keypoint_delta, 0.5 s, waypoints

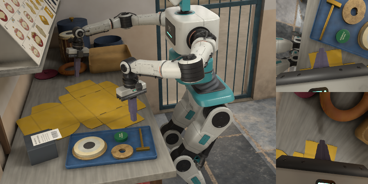R -422 753 1730, -17 98 -11, 81 20 55, 0. L -68 754 1204, 0 100 0, -83 0 -56, 0. Base. Camera 803, -3 46 89, 100 6 0

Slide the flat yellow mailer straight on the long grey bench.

R500530501500500498500500498 L502530500 B500500500
